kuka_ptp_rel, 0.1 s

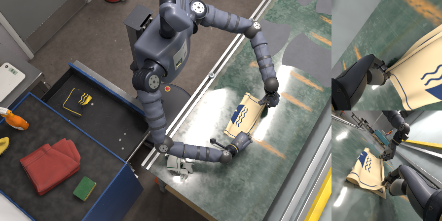R joints 37 32 -45 71 112 -50 -87, 587 -94 28, 23 47 -85, 15 85 50, 0, tips 12 53 119, 22 54 125, 3 59 127, -12 50 122, -28 52 109. L joints 70 28 -87 74 59 -74 46, 597 162 28, -37 15 -92, -93 3 38, 0, tips 18 -49 121, 21 -59 126, 5 -44 123, -13 -48 122, -28 -49 109. Torso joints 712. Base. Camera 485 -710 1581, -21 32 -92, 86 52 -2

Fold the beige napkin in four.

R: PTP_REL {A1 0.05, A2 -0.08, A3 -0.01, A4 -0.13, A5 -0.01, A6 -0.03, A7 -0.04}
